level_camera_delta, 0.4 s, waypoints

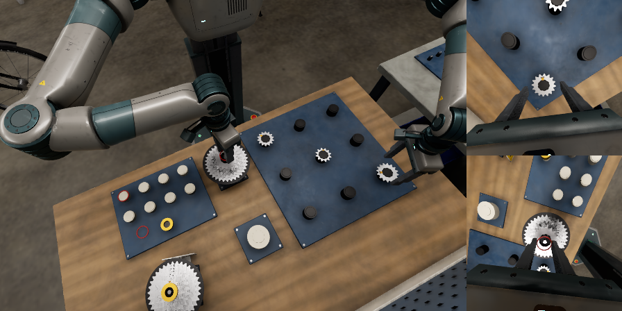R -63 648 316, 3 100 -4, -57 5 82, 39. L 473 736 288, 0 100 0, 5 0 100, 84. Base. Camera 799, -5 90 43, 100 6 0

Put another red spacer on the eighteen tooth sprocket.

R499500500500500500462 L501500500500500499500 B500501500
